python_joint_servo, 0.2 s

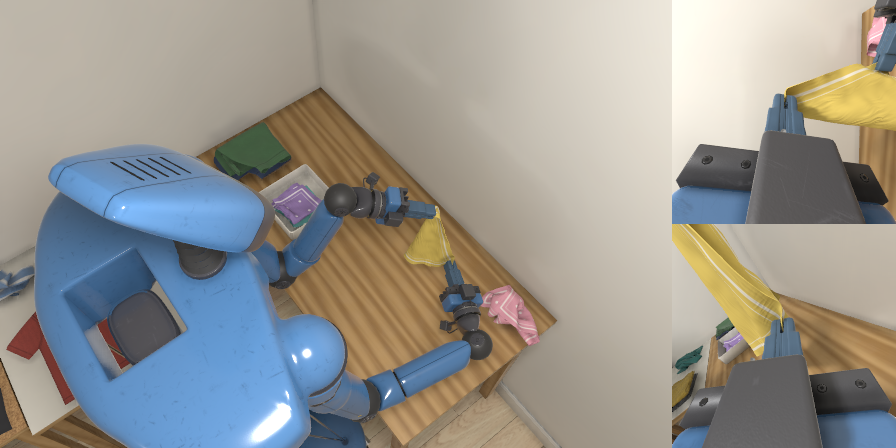R joints 12 9 87 87 -76 -64, 581 -102 1013, 44 90 -3, 84 -42 -33, 2. L joints -24 17 136 10 -84 -95, 546 -28 1230, 78 -52 -34, -28 19 -94, 2. Torso joints 711. Base. Camera -26 -515 2378, 28 44 -85, 80 -60 -5
right.servo_j([0.212, 0.156, 1.523, 1.514, -1.333, -1.120])
right.gripper.move(0.002)
left.servo_j([-0.412, 0.299, 2.377, 0.167, -1.461, -1.655])
left.gripper.move(0.002)
torso.move(0.711)
base.move(0.000, 0.000, 0.000)

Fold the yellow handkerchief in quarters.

right.servo_j([0.225, 0.148, 1.539, 1.508, -1.347, -1.129])
right.gripper.move(0.000)
left.servo_j([-0.418, 0.293, 2.381, 0.163, -1.464, -1.647])
left.gripper.move(0.005)
